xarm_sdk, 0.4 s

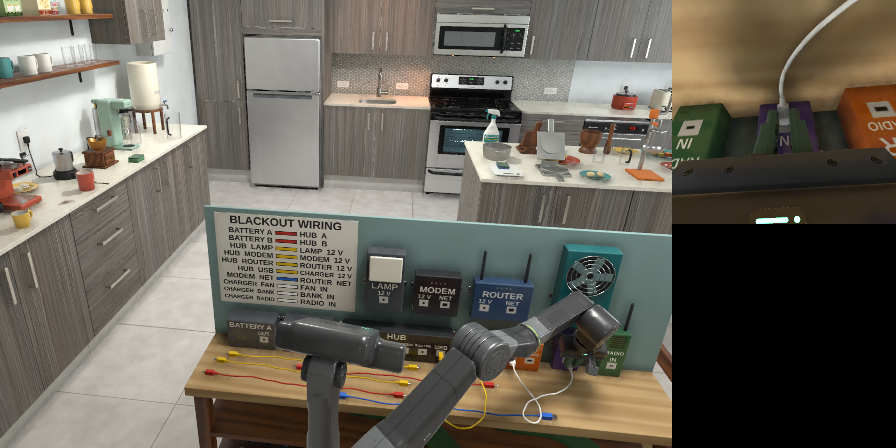R 585 -612 53, 46 0 -89, -1 100 0, 12. Base. Camera -668 -74 983, 91 11 -40, 13 -99 2
arm.set_servo_cartesian([584.7, -612.2, 52.6, -179.8, 27.4, -179.5])
arm.set_gripper_position(90)
base.move(0.0, 0.0, 0.0)

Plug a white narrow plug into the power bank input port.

arm.set_servo_cartesian([597.6, -611.8, 50.8, -179.8, 27.5, -179.5])
arm.set_gripper_position(0)
base.move(-0.2, 0.0, -0.1)
